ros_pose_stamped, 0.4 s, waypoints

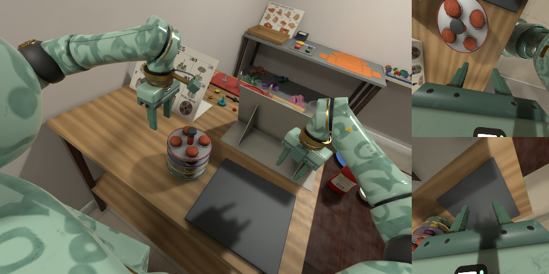R 525 -376 176, 0 0 -100, -51 -86 0, 52. L 463 19 245, 2 0 -100, -99 13 -2, 52. Base. Camera 98 -188 605, 70 13 -70, 34 -93 16
right_pose: {position: {x: 0.5253, y: -0.3756, z: 0.1758}, orientation: {x: -0.965, y: 0.263, z: 0.001, w: 0.001}}
right_gripper: {position: 0.0521}
left_pose: {position: {x: 0.4629, y: 0.0190, z: 0.2445}, orientation: {x: -0.661, y: 0.750, z: -0.007, w: 0.006}}
left_gripper: {position: 0.0524}
base: {forward: 0.0000, left: 0.0000, turn_left: 0.000}

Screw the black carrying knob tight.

right_pose: {position: {x: 0.5252, y: -0.3760, z: 0.1757}, orientation: {x: -0.965, y: 0.263, z: 0.000, w: 0.001}}
left_pose: {position: {x: 0.4118, y: 0.0827, z: 0.2499}, orientation: {x: -0.661, y: 0.750, z: 0.000, w: 0.002}}
base: {forward: 0.0002, left: 0.0001, turn_left: 0.000}
